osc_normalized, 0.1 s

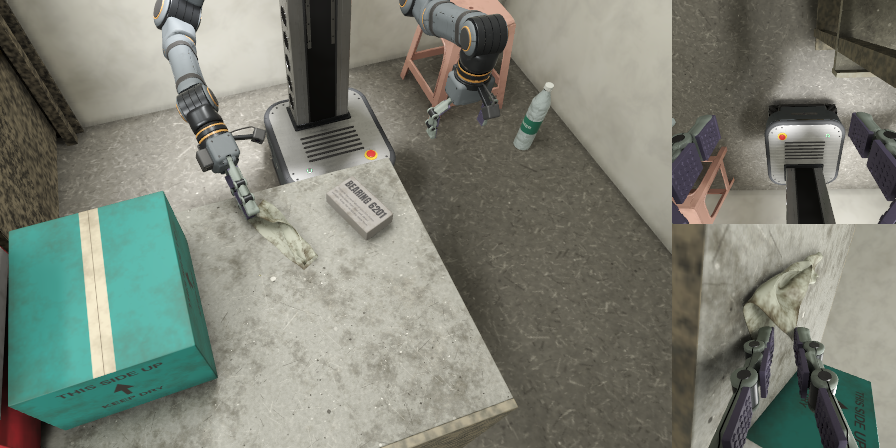R 643 -368 810, 88 18 -43, 39 19 90, 18. L 597 96 829, 0 0 -100, 0 -100 0, 106. Camera 1212 -388 1590, -52 18 -84, 32 95 1

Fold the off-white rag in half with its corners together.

[-0.013, -0.003, 0.005, 0.000, 0.000, 0.000, 0.67, 0.000, 0.000, 0.000, 0.000, 0.000, 0.000, -1.00]
